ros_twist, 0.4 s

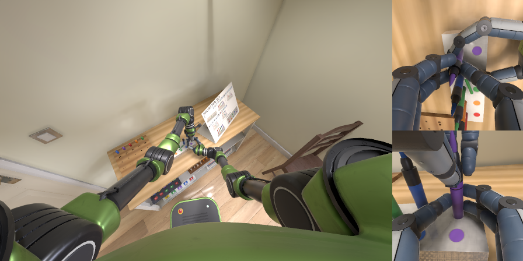R 587 -34 65, 85 52 -10, 52 -85 0, 8, tips 0 -13 145, 12 11 145, -12 12 145. L 585 -36 110, 14 7 -99, -95 -29 -15, 4, tips 0 11 144, 12 -10 146, -12 -11 146. Base. Camera 105 -12 939, 53 -8 -84, -15 -99 0

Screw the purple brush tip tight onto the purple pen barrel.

right_twist: {linear: {x: 0.001, y: 0.000, z: 0.001}, angular: {x: 0.00, y: 0.00, z: 0.00}}
right_gripper: {position: 0.000}
right_thumb: {thumb_x: 0.000, thumb_y: 0.000, thumb_z: 0.000}
right_index: {index_x: 0.000, index_y: 0.000, index_z: 0.000}
right_middle: {middle_x: 0.000, middle_y: 0.000, middle_z: 0.000}
left_twist: {linear: {x: 0.007, y: -0.001, z: 0.000}, angular: {x: -0.01, y: -0.01, z: 0.57}}
left_gripper: {position: 0.014}
left_thumb: {thumb_x: 0.000, thumb_y: 0.023, thumb_z: 0.004}
left_index: {index_x: 0.000, index_y: -0.020, index_z: 0.004}
left_middle: {middle_x: 0.000, middle_y: -0.019, middle_z: 0.003}
cmd_vel: {linear: {x: 0.000, y: 0.000}, angular: {z: 0.000}}
